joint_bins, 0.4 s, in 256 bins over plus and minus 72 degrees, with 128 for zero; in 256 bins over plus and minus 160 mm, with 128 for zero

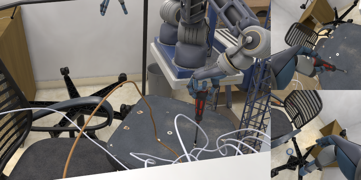R joints -18 -14 11 132 -29 32 50, 521 8 951, 0 0 -100, 100 0 0, 81, tips 13 -10 103, 18 89 104, 3 90 105, -11 90 102. L joints 59 39 -40 89 -128 -94 36, 337 580 860, 4 -2 -100, -83 55 -5, 21, tips 12 -20 104, 19 -53 105, 5 -55 105, -8 -36 47. Torso joints 360. Camera 650 1224 1289, -16 -84 -51, -98 18 1

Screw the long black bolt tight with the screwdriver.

128 128 128 128 128 128 128 255 128 128 128 128 128 128 128 128 128 128 128 128 107 108 110 167 161 183 175 19 128 128 128 128 128 128 128 128 128 128 128 128 128
